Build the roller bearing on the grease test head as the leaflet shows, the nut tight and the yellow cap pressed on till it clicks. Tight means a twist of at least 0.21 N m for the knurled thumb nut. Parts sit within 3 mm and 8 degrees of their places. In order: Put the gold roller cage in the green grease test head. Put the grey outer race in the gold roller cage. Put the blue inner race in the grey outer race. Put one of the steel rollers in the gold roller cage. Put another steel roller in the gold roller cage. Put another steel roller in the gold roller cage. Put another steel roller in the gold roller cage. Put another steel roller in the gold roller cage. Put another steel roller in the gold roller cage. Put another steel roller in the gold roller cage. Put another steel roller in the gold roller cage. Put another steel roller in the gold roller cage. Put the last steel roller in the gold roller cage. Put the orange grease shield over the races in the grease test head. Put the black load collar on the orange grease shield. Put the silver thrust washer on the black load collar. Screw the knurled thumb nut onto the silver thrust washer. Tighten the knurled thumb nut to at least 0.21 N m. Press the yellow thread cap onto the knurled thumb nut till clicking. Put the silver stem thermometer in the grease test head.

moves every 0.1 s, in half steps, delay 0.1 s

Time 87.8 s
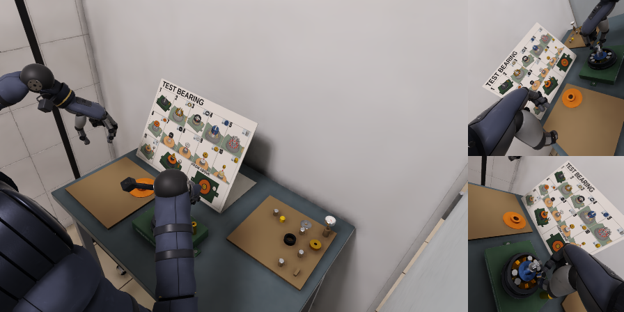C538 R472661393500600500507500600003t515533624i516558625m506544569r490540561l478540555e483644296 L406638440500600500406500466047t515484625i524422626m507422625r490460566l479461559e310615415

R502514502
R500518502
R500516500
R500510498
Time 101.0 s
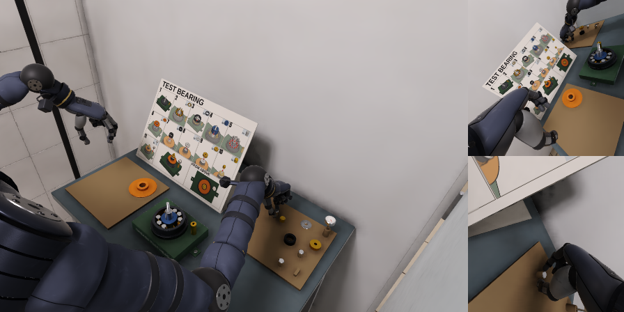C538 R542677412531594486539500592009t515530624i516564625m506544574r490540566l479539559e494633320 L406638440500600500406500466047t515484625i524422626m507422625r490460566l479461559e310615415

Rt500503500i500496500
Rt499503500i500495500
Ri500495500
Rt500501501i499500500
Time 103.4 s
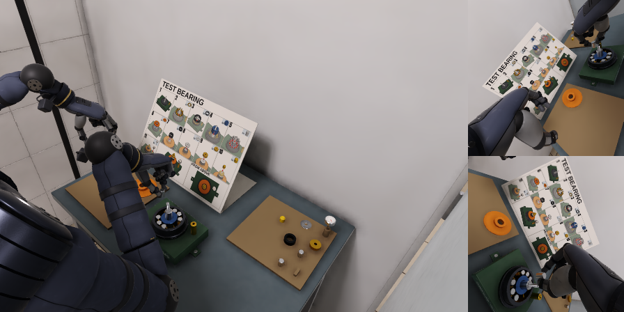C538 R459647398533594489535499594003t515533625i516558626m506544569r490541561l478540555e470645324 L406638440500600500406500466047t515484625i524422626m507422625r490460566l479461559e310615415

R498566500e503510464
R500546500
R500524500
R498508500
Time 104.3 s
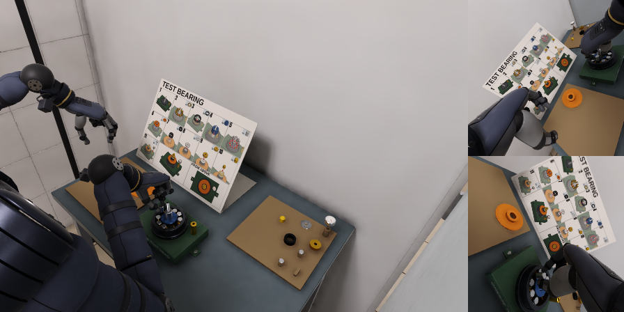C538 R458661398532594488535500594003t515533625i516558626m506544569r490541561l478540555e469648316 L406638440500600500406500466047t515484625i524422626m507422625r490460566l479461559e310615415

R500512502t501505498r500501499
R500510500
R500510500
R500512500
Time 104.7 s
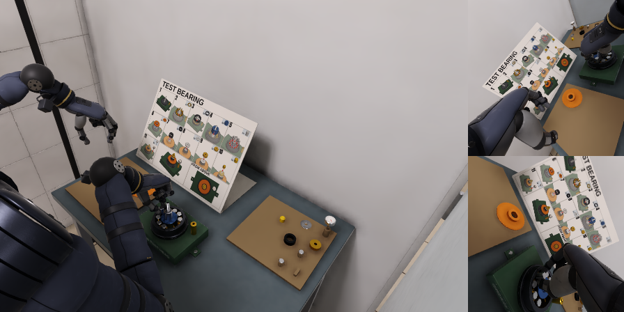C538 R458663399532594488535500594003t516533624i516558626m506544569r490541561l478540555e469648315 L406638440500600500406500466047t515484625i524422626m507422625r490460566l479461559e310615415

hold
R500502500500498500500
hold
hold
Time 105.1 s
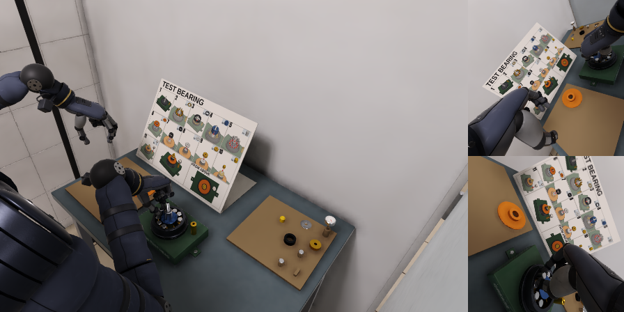C538 R458664398532594489534500594003t516533624i516558626m506544569r490542561l478540555e469648315 L406638440500600500406500466047t515484625i524422626m507422625r490460566l479461559e310615415

Rt500503499i500498499
R500500500t500501500i500501500
R500498500t500498500i500502500
R500494500t500497500i500503500
R500476502t500496500i499504500
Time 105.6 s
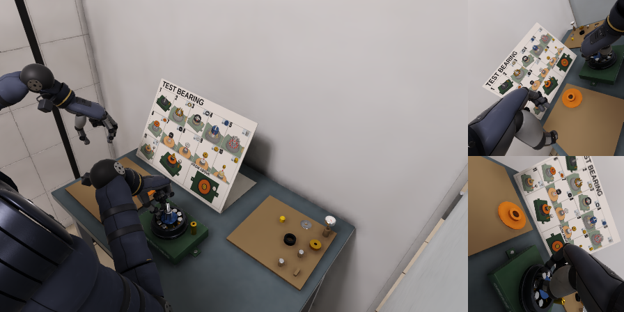C538 R458664398532594488534500594004t515532624i516558626m506544569r490542561l478540555e469648315 L406638440500600500406500466047t515484625i524422626m507422625r490460566l479461559e310615415

R502454500t500494500i499508500m500500501r500500501l500500501
R507432497t500497500m500500502r500500502l500499502
R517418495t500499500i500505500m500499504l501499503
R540418491500502502500r500500502l501499503
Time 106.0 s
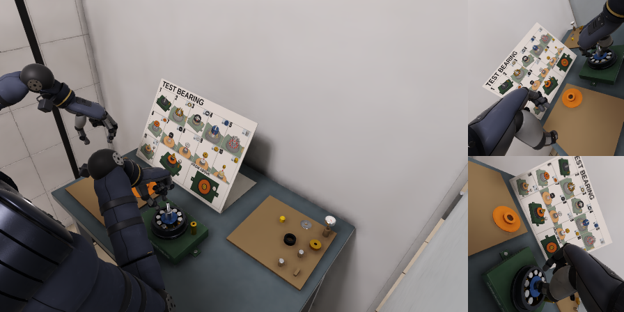C538 R459655398532594489534500594013t515526624i515565626m506544570r490541561l478540556e470647319 L406638440500600500406500466047t515484625i524422626m507422625r490460566l479461559e310615415

R566430486501504504500m500500502r500500502
R594462479503504507500m500500502r500500502e553486478
R613494473504504509500l500500501
R622516470506506511500m500500501r500499501
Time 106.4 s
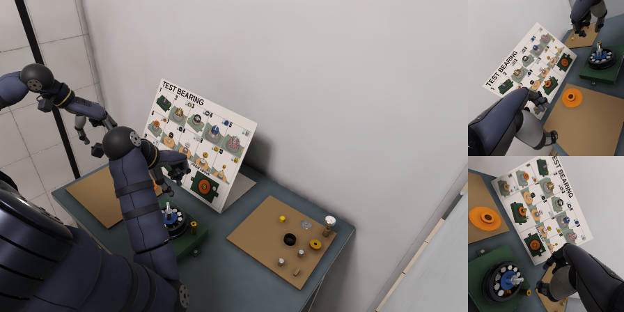C538 R473641395529595489536500593013t515527624i515567626m506543573r490541564l479539559e477644321 L406638441500600500406500466047t515484625i524422626m507422625r490460566l479461559e310615415

R622528470506508511500r500499501
R622532470506508511500
R622532470506506511500r500499501
R624532471506506511500
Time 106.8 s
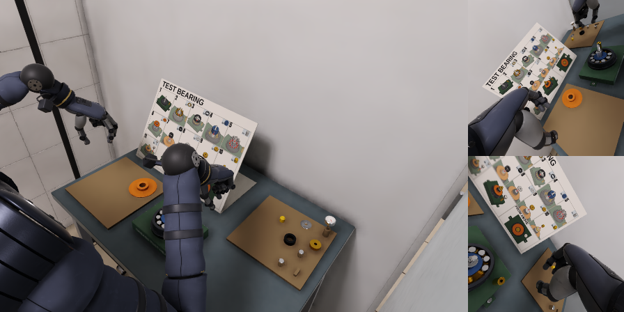C538 R499646389519598492541499591013t515527624i515567626m506543574r490541565l479539559e486642304 L406638440500600500406500466047t515484625i524422626m507422625r490460566l479461559e310615415

R624532471506508511500
R624532471506508511500
R622532470506508511500
R622532470506508511500
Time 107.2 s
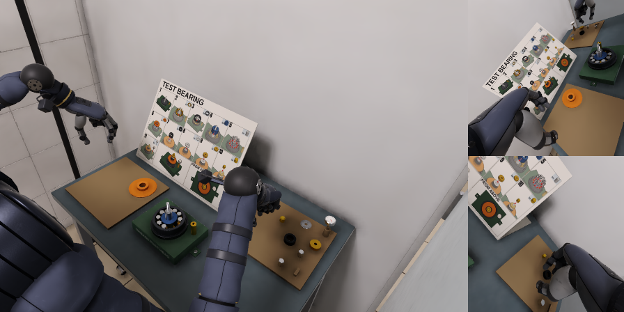C538 R527653383509599495545500589013t515527624i515567626m506543574r490540566l479539559e493638293 L406638440500600500406500466047t515484625i524422626m507422625r490460566l479461559e310615415

R619534474506506509500
R596546478505504507500
R566558484503504505500
R534554492
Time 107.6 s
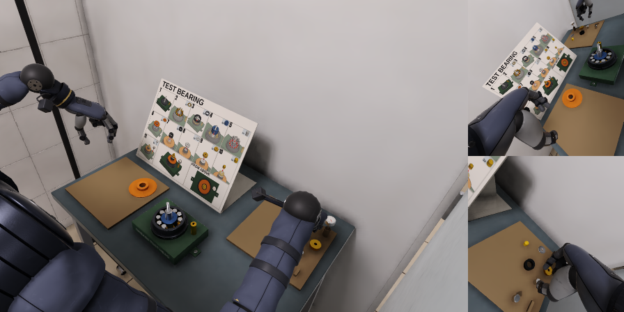C538 R551662377501600499550500587013t515527624i515567626m506543574r490540566l479539559e498634292 L406638440500600500406500466047t515484625i524422626m507422625r490460566l479461559e310615415

R509542498
R496524501
R496508501500500500500
hold
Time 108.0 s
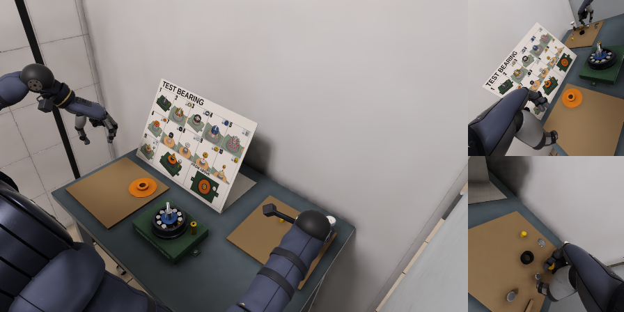C538 R556671376500600500551500586013t515527624i515567626m506543574r490540566l479539559e497635292 L406638440500600500406500466047t515484625i524422626m507422625r490460566l479461559e310615415

hold
hold
R498510502
R498522502
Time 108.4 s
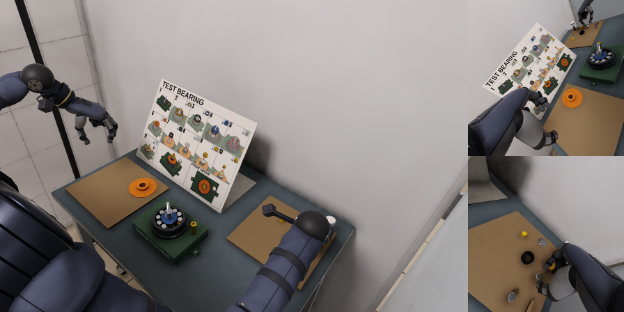C538 R556671376500600500551500586013t515527624i515567626m506543574r490540566l479539559e497635292 L406638440500600500406500466047t515484625i524422626m507422625r490460566l479461559e310615415

R498526500
R500522500
R500514500
hold
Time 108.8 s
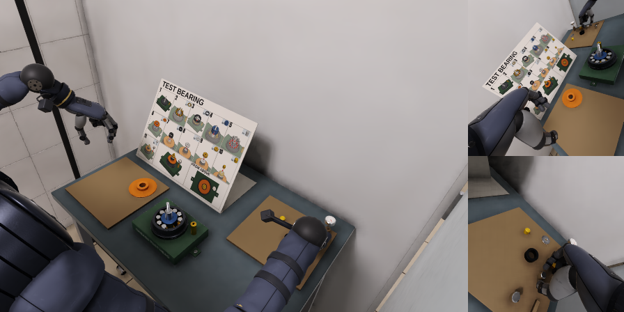C538 R556676376500600500551500586013t515527624i515567626m506543574r490540566l479539559e496636293 L406638440500600500406500466047t515484625i524422626m507422625r490460566l479461559e310615415

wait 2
Rt500504500i500494500
hold
Rt500504500i500494499
Rt500504500i501493499
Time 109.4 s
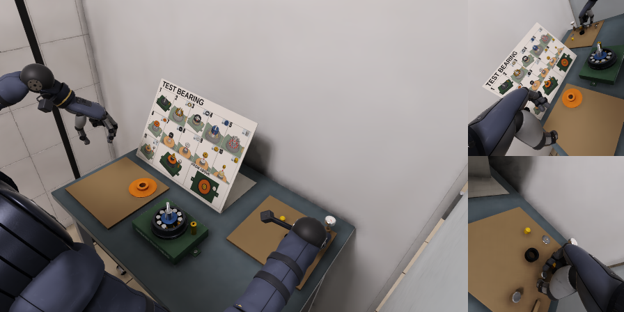C538 R555677376500600500551500586008t515530624i515563626m506543574r490540566l479539559e496636293 L406638440500600500406500466047t515484625i524422626m507422625r490460566l479461559e310615415

hold
Rt499504500i500496500
Rt500501500i500499500
Rt500504499i500497499m500500498r500501498l500500498
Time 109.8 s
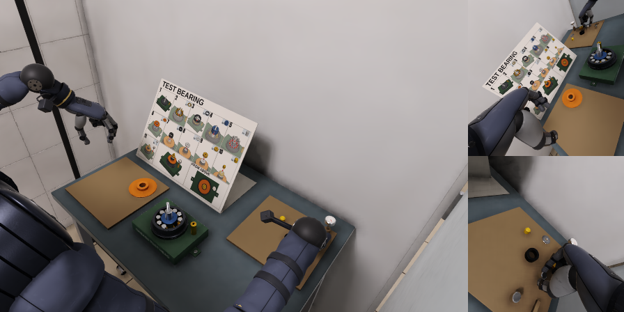C538 R555677376500600500551500586004t515532625i516559626m506543574r490540566l479539559e496636293 L406638440500600500406500466047t515484625i524422626m507422625r490460566l479461559e310615415

Rm500500497r500500497
R500498500t501505499i501494499m500500497l501500497
R500488500m500500497r500500497
R498468500m500500497l500501498
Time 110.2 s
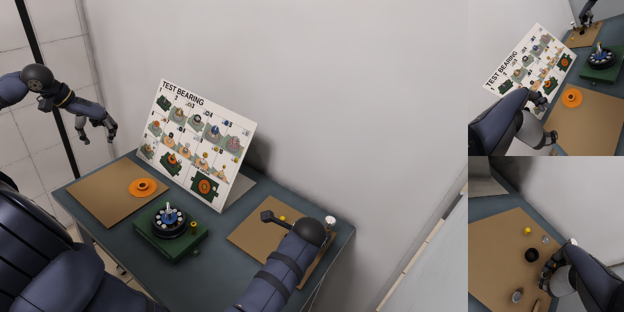C538 R555677376500600500551500586003t515533624i516559626m506543572r490540564l479539557e496636293 L406638440500600500406500466047t515484625i524422626m507422625r490460566l479461559e310615415

R484448501t500505499
R460434505500502500500r500501499
R429440511500504500500
R399462515500506500500e466526496
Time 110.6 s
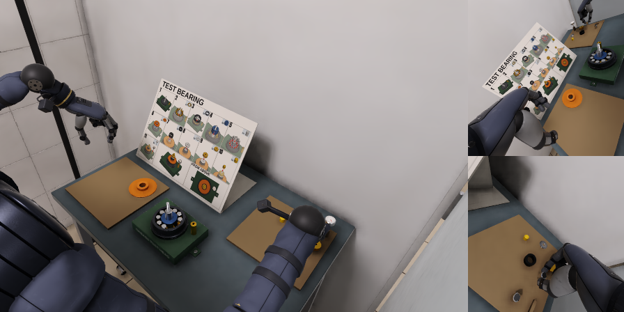C538 R551666377500600500551500586003t515533625i516558626m506544569r490540562l478540555e497635291 L406638440500600500406500466047t515484625i524422626m507422625r490460566l479461559e310615415

R382480518500506500500e453534499
R376488519500506502500
R376488519500508502500
R377488517498508502500
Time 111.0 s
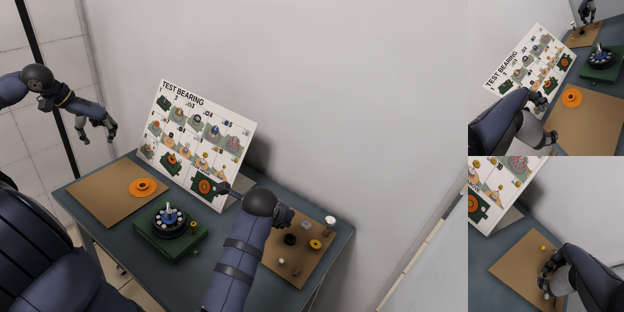C538 R527660380500600501555499584003t515533625i516558626m506544569r490541561l478540555e488641290 L406638440500600500406500466047t515484625i524422626m507422625r490460566l479461559e310615415

R377488517500506500500
R376488519500506500500
R376488519500508502500
R376486519500508502500
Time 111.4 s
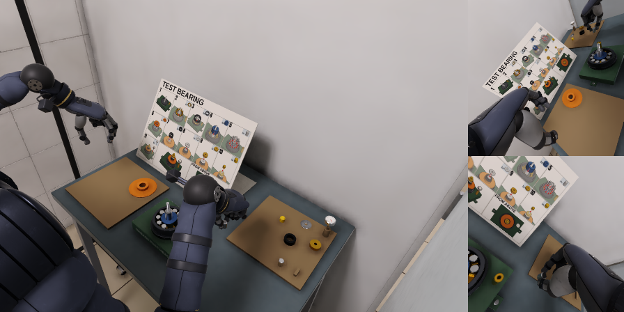C538 R499657384501600501560499580003t515533625i516558626m506544569r490541561l478540555e476648294 L406638440500600500406500466047t515484625i524422626m507422625r490460566l479461559e310615415

R385492517498506500500
R401502516498504500500e467508526
R433516512500502502500e494502509
R473530503e502500490
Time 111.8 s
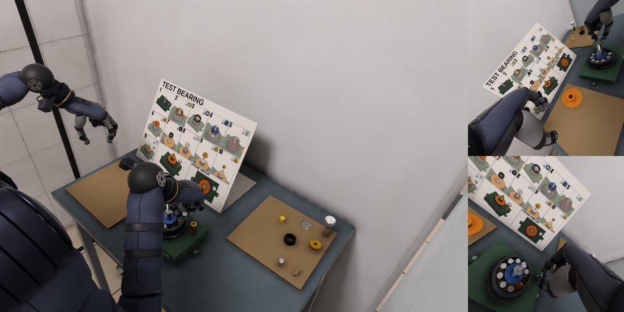C538 R474656388501600500564499577003t515533625i516558626m506544569r490541561l478540555e465651302 L406638440500600500406500466047t515484625i524422626m507422625r490460566l479461559e310615415

R496530499e499500484
hold
hold
hold
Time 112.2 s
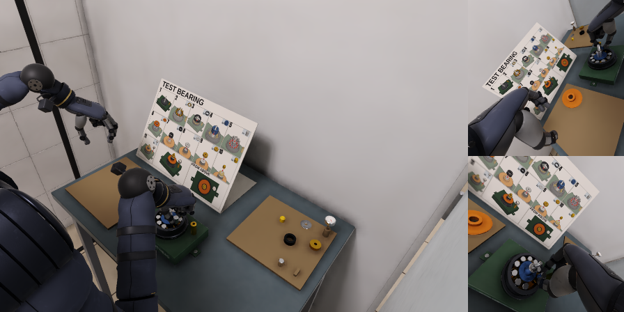C538 R470661388500600500564500577003t515533625i516558626m506544569r490541561l478540555e465651300 L407638440500600500406500466047t515484625i524422626m507422625r490460566l479461559e310615415

hold
Rt501505499i500495498
hold
hold
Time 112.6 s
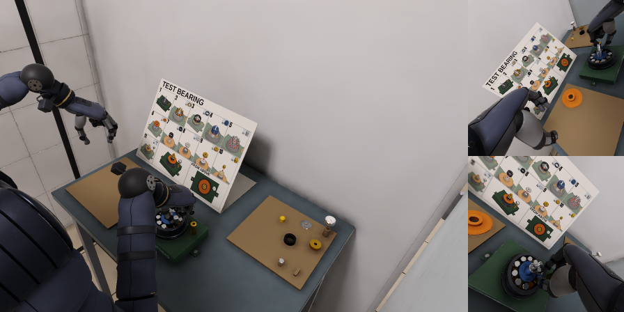C538 R470661389500600500564500577003t515533625i516558626m506544569r490541561l478540555e465651300 L406638440500600500406500466047t515484625i524422626m507422625r490460566l479461559e310615415

hold
R502506500
R504510503
R502512500
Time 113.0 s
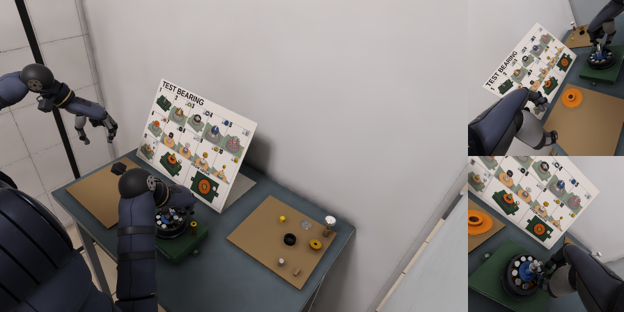C538 R470661389500600500564500577003t515533625i516558626m506544569r490541561l478540555e465651299 L406638440500600500406500466047t515484625i524422626m507422625r490460566l479461559e310615415

R500512500
R500512500
R500510500
R500506500
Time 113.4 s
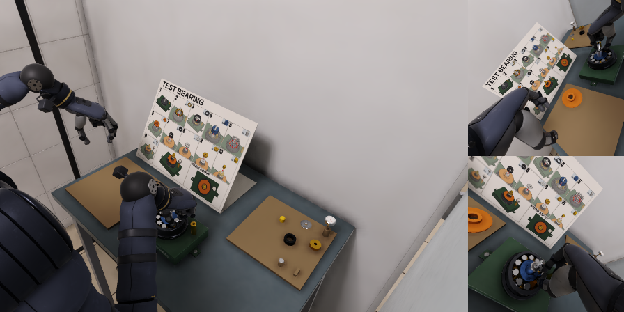C538 R471664389500600500564500577003t516533625i516558626m506544569r490541561l478540555e465651298 L406638440500600500406500466047t515484625i524422626m507422625r490460566l479461559e310615415

hold
hold
Rt500503499i500498499
R500500500t500499500i500499500
Rt500498500i500501500
